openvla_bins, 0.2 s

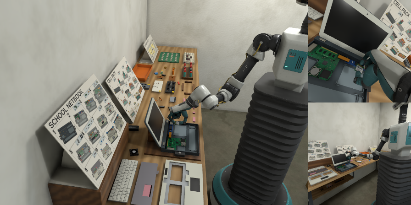R 127 119 1307, -7 91 41, -97 -16 19, 13, tips 18 27 107, 17 65 108, 7 45 62, -10 42 56, -22 42 51. Base. Camera 810, 3 -87 -50

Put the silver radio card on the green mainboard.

138 147 98 128 121 123 0 128 128 128 128 128 128 128 128 128 128 128 128 128 128 128 128 128 128
